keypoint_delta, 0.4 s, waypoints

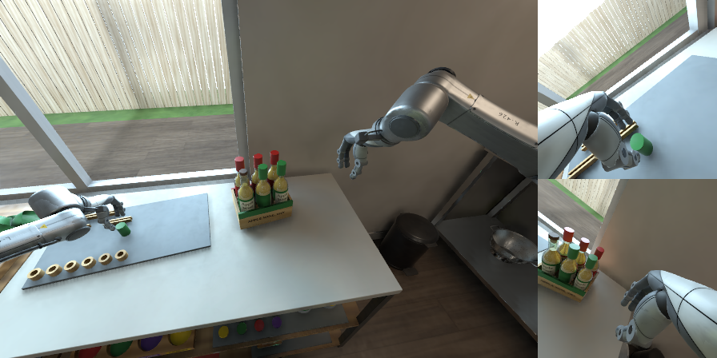R 226 355 462, 0 100 0, -17 0 99, 35, tips 14 25 134, 26 76 136, 7 77 135, -11 44 71. L -554 598 471, 0 100 0, 18 0 -98, 47, tips 13 -19 134, 26 -82 136, 7 -82 135, -11 -44 72. Base. Camera 1487, 0 65 76, 100 0 0

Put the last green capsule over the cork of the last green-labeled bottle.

R501500500500500496499500504t500500500m500501500r500500500 L500512500498500509502500491t501494500i500506500m500505500r500500500 B500500500
